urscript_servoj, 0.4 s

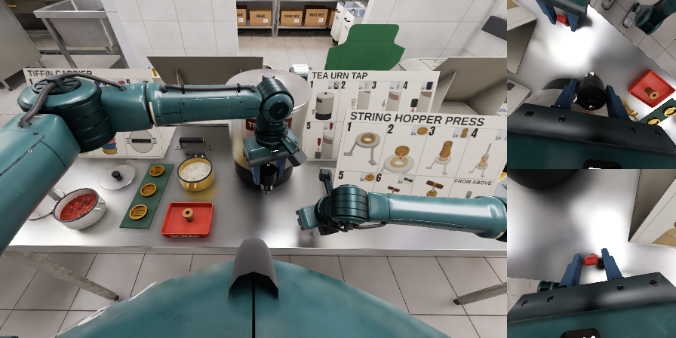R joints 59 50 -93 122 -143 69 68, 396 -152 36, 37 10 -92, 26 -97 0, 37. L joints 87 7 -96 82 88 -83 95, 455 -36 150, 0 -1 -100, -35 94 0, 50. Torso joints 416. Base. Head 0 48. Camera 108 0 562, 67 0 -74, 0 -100 0
servoj([1.0254, 0.8681, -1.6294, 2.1322, -2.4984, 1.1965, 1.1789]) # right
rq_move(170) # right
servoj([1.5175, 0.1244, -1.6694, 1.4280, 1.5384, -1.4553, 1.6623]) # left
rq_move(138) # left
set_torso([0.416])
set_base([0.000, 0.000, 0.0000])
set_head([0.0004, 0.8384])

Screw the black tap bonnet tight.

servoj([1.0234, 0.8673, -1.6305, 2.1301, -2.5008, 1.1947, 1.1793]) # right
servoj([1.5120, 0.1243, -1.6672, 1.4264, 1.5349, -1.4584, 1.6874]) # left
rq_move(178) # left
set_head([0.0007, 0.8366])
